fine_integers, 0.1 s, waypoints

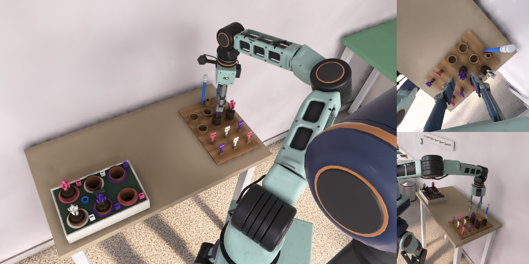R 230 -526 143, 0 0 -100, 28 -96 0, 48. Base. Camera 117 355 1018, 13 -63 -77, -96 -28 7
22970,-52565,14278,31104,4398,27,4784,0,0,0

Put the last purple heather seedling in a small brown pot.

22940,-52654,9455,31120,4128,70,4785,0,0,1
